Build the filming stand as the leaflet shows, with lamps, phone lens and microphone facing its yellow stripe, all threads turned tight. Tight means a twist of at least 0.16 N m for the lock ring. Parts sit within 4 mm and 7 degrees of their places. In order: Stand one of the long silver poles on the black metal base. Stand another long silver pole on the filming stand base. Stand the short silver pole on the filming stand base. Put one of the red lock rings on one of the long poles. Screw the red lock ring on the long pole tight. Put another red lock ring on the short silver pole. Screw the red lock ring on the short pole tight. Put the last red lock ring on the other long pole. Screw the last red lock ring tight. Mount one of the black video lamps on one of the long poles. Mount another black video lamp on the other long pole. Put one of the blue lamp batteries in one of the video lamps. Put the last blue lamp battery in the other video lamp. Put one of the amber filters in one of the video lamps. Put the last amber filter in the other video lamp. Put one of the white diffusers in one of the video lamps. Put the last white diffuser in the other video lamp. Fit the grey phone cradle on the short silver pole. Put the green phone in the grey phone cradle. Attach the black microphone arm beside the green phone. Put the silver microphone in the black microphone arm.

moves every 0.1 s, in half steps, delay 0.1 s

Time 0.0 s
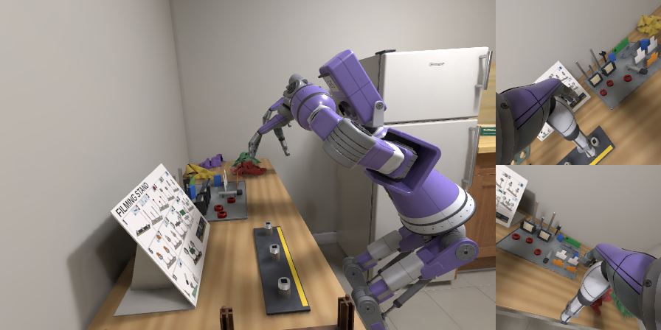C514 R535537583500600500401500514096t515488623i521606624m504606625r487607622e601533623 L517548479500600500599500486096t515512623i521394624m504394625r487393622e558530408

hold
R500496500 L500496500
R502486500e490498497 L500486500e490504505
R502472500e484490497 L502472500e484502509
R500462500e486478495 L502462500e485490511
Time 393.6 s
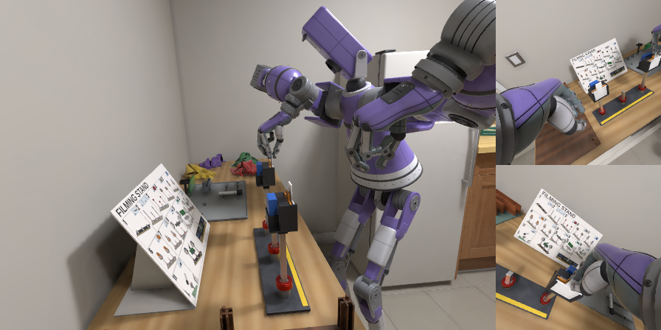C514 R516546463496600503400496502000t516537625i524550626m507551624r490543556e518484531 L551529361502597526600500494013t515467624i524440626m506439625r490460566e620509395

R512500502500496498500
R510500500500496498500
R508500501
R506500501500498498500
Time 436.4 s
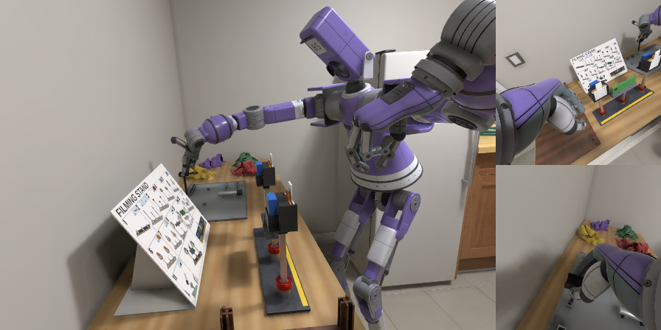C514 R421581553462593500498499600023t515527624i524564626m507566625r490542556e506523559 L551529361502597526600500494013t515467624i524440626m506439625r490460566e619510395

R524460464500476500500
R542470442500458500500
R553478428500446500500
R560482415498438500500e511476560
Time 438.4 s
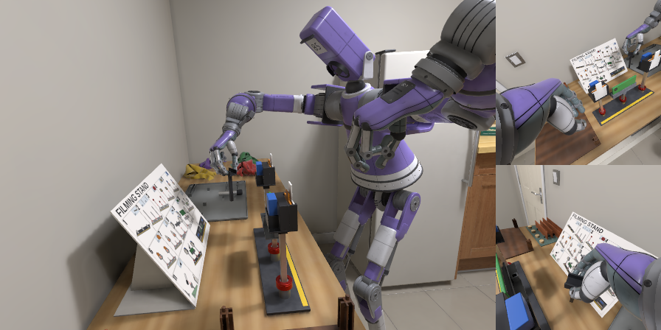C514 R483557462524592470421500438023t515527624i524564626m507565625r490542556e507506568 L551529361502597526600500494013t515467624i524440626m506439625r490460566e619510395

R563480399498432498500
R563480399498432500500
R563482401498434502500
R565482400500434502500
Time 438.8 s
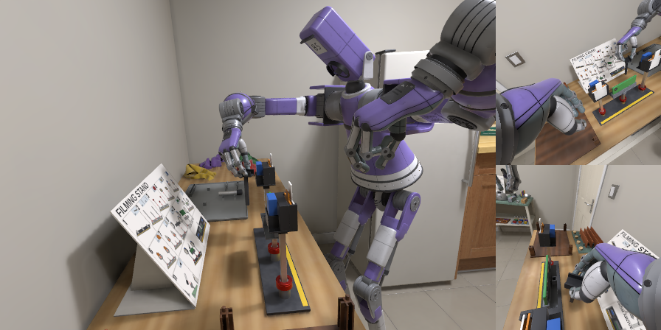C514 R497553442536592485461501408023t515527624i524564626m507565625r490542556e507511547 L551529362502597526600500494013t515467624i524440626m506439625r490460566e619510395

R555490418500444500500
R540506441498460500500
R519516469498478502500
R506510489
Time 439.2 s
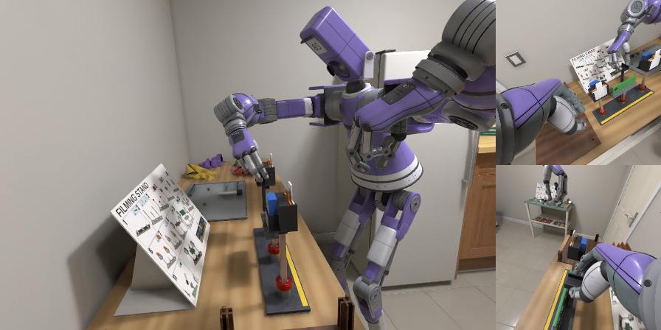C514 R507552427539592499496500400023t515527624i524564626m507565625r490542556e516515520 L551529361502597526600500494013t515467624i524440626m506439625r490460566e619510395

hold
hold
hold
R498504498
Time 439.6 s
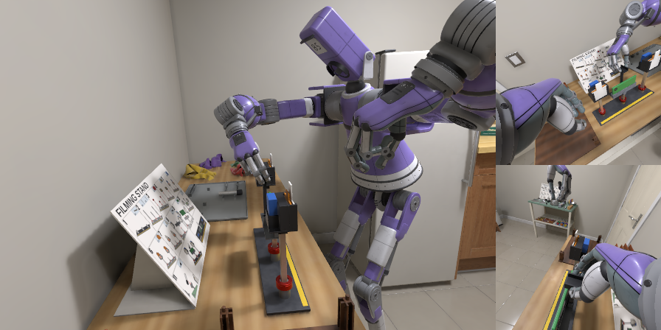C514 R508553426539592499498500400023t515527624i524564626m507565625r490542556e518516517 L551529361502597526600500494013t515467624i524440626m506439625r490460566e619510395

R498506498t503512497i499491497m499495499r500501500
R500506498
hold
hold
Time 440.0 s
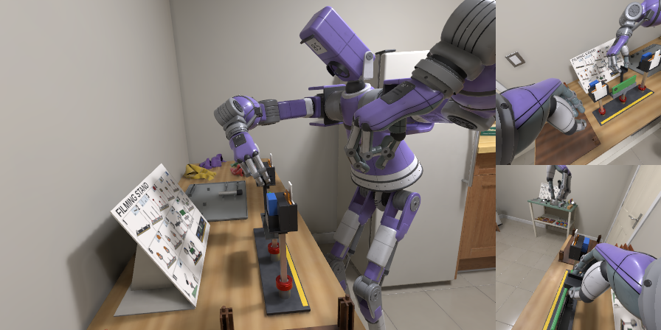C514 R508554426539592499498500400023t516527624i524564625m506565625r490543556e518516517 L551529361502597526600500494013t515467624i524440626m506439625r490460566e619510395

hold
R498500500502496500500
R498502498502494500500
hold
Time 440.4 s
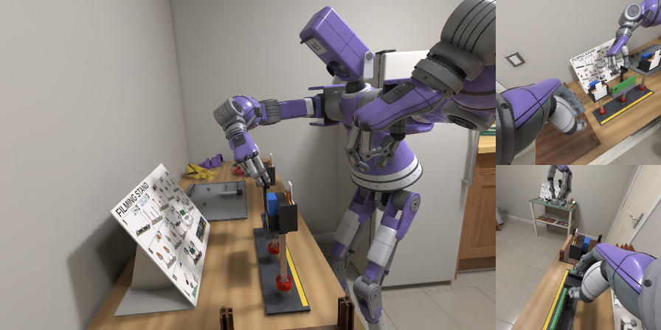C514 R507554426538592500499501400023t516527624i524564625m506565625r490543556e519516516 L551529362502597526600500494013t515467624i524440626m506439625r490460566e619510395

R500500500
hold
hold
R500500500500498502500
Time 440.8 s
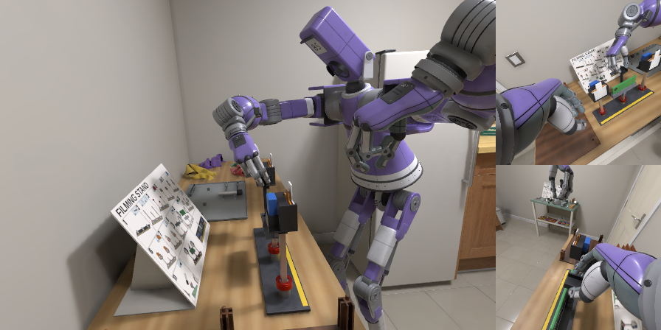C514 R507554425538592501500501400023t516527624i524564625m506565625r490543556e520516515 L551529361502597526600500494013t515467624i524440626m506439625r490460566e619510395

R500500500499498504500t501513497m500496499
R500500498499498504500
hold
hold
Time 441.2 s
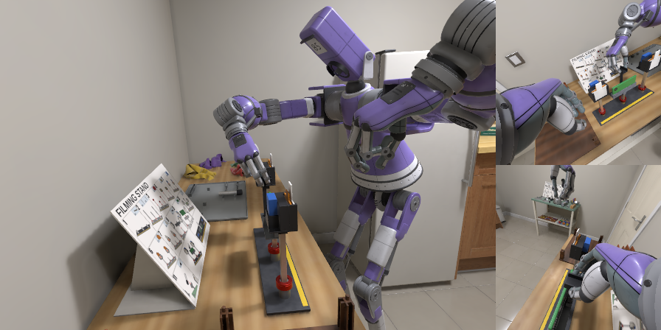C514 R507554425536593501501500400023t515527624i524563625m506565625r490543556e519516515 L551529361502597526600500494013t515467624i524440626m506439625r490460566e619510395

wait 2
R500504502
R500506502
R500508500
R502508500500502500500
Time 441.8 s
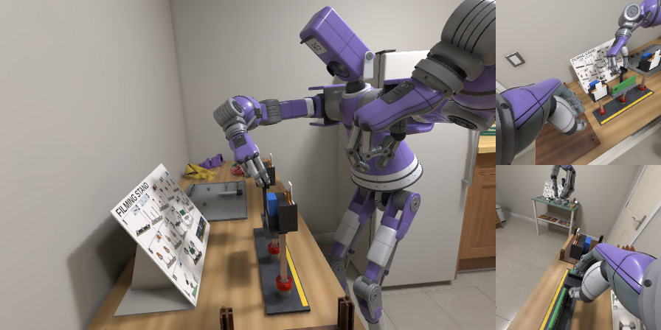C514 R507555425536593501501500400023t515527624i524563625m506565625r490543556e519516515 L551529361502597526600500494013t515467624i524440626m506439625r490460566e619510395

R502508500
R500508500500502502500
R500510500e495498505
R500510500
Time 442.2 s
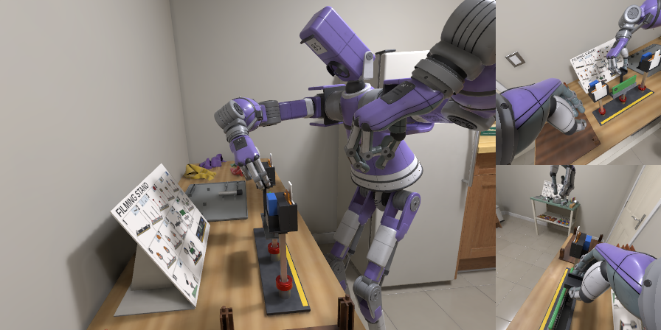C514 R507556425536593500500500400023t515527624i524563625m506565625r490543556e519517516 L551529361502597526600500494013t515467624i524440626m506439625r490460566e619510395

R500510500
R500510500
R500512500500498498500
R498510500
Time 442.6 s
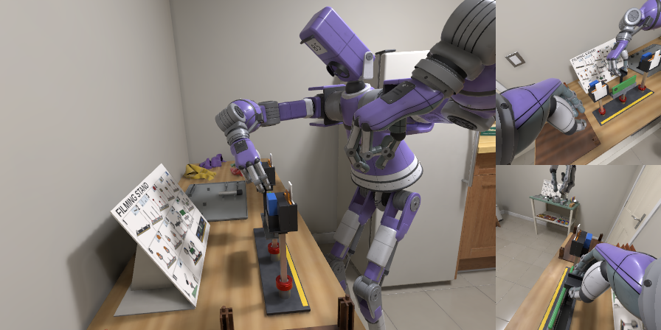C514 R508559425535594500500500400023t515527624i524563625m506565625r490543556e518517516 L551529361502597526600500494013t515467624i524440626m506439625r490460566e619510395

R500510498
R500508500
hold
hold
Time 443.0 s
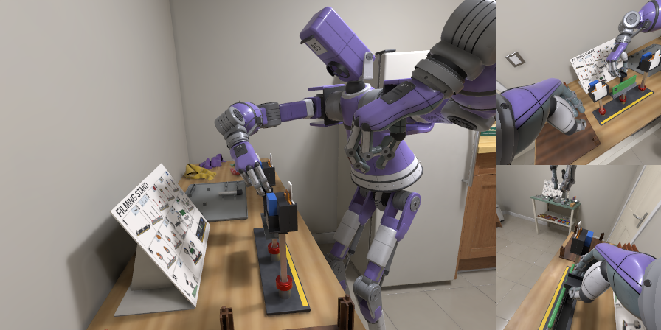C514 R507561425536593501501500400023t515527624i524563625m506565625r490543556e519519515 L551529361502597526600500494013t515467624i524440626m506439625r490460566e619510395

hold
R504498499500500502500
R510498500499500504500
R514498501499500506500
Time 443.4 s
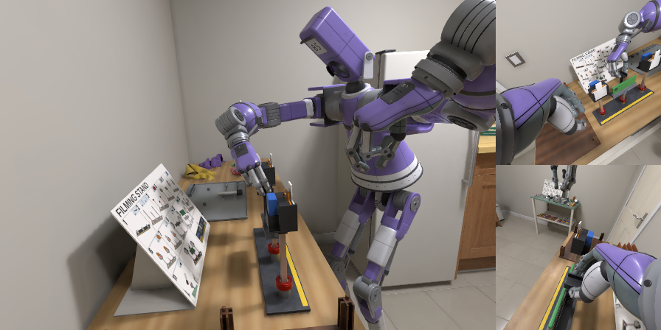C514 R508561425535594500501500400023t515527624i524563625m506565625r490543556e519519516 L551529361502597526600500494013t515467624i524440626m506439625r490460566e619510395

R514498501
R512498501499500504500
R508500500
hold
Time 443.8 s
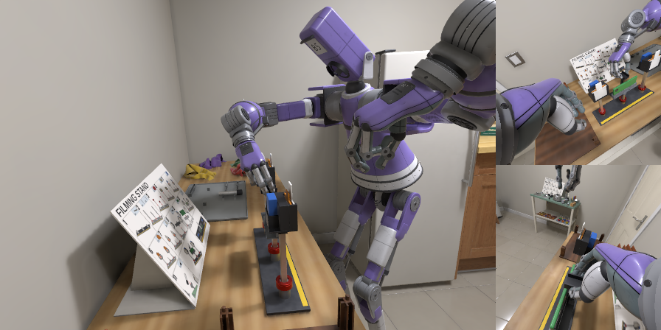C514 R510560425532595500501500400023t515527624i524563625m506565625r490543556e517518519 L551529361502597526600500494013t515467624i524440626m506439625r490460566e619510395

R498500500
R494500499498500498500
R492500498t500513497i498492498m500496498
R492502500501500496500
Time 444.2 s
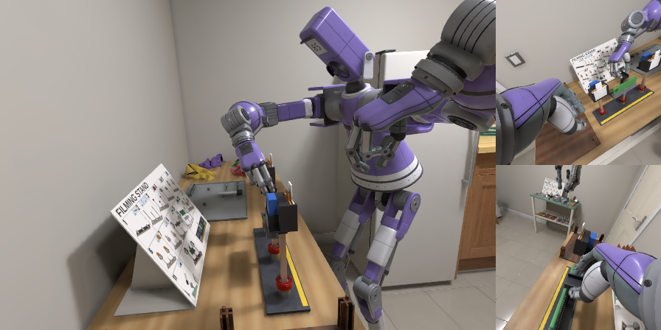C514 R510561425533595499501499400023t515527624i524563625m506565625r490543556e517518519 L551529361502597526600500494013t515467624i524440626m506439625r490460566e619510395

R492502500501500496500
R490502500
R492500500500500498500
R496500499500500498500
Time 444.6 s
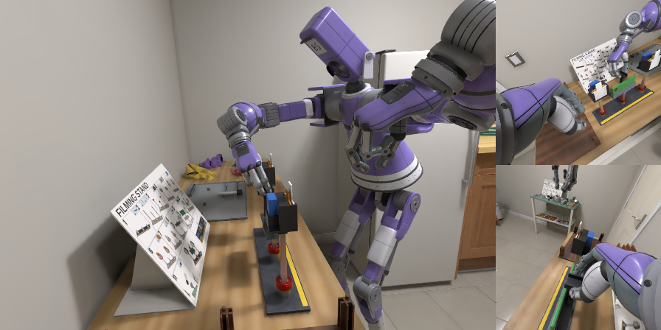C514 R508561425535594500501499400023t514527624i523564626m506565625r490543556e518519517 L551529361502597526600500494013t515467624i524440626m506439625r490460566e619510395

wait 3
Rt501506499i500496499m500498499
Rt500499500i500499500m500499500
Ri500501500m500501500
Rt500499500i500502500m500502500
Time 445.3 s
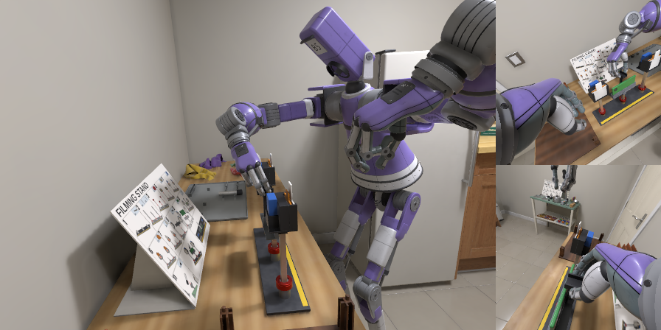C514 R508561425535594500501499400024t514526624i524564626m506565625r490543556e518519516 L551529361502597526600500494013t515467624i524440626m506439625r490460566e619510395

Rt500499500i500503500m500503500
Rt500498500i500503500m500503500
Rt500496500i500506500m500504500r500498504
Rt501498500r500499505
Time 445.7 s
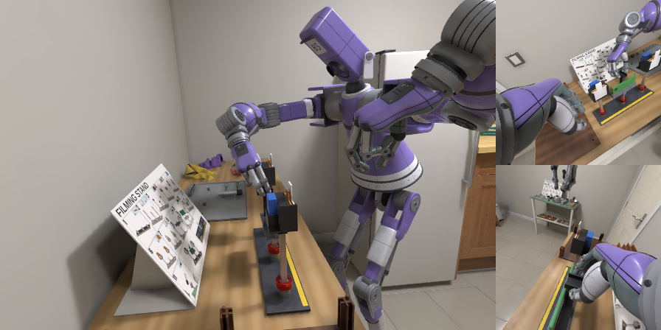C514 R508561425535594500501499400029t514524624i524567626m506568625r490543556e518519516 L551529361502597526600500494013t515467624i524440626m506439625r490460566e619510395

Rr500499505
Rm500501500r500499505
R500494500r500499505
R500482500r500499504
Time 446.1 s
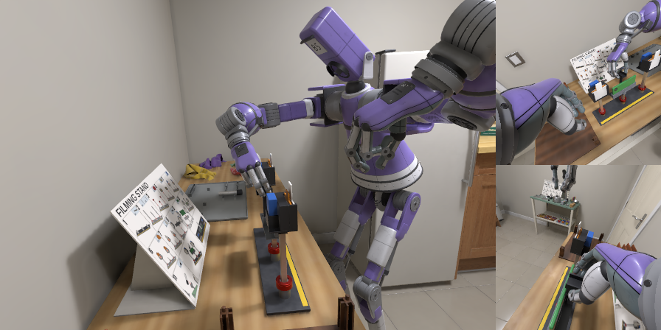C514 R508561425535594500501499400035t515522624i524572626m506571625r490541562e518519516 L551529361502597526600500494013t515467624i524440626m506439625r490460566e619510395

R500472500
R500468500
R500476500
hold
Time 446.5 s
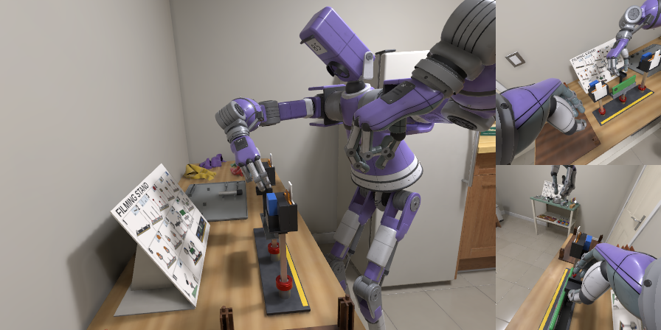C514 R508556425535594500501499400035t515522624i524572626m506572625r490540566e518517516 L551529361502597526600500494013t515467624i524440626m506439625r490460566e619510395

hold
hold
Rt500498500i500503500m500501500
Rt500485502i500518499m500511501r500500506
Rt500465497i499535494m500529497r498509529
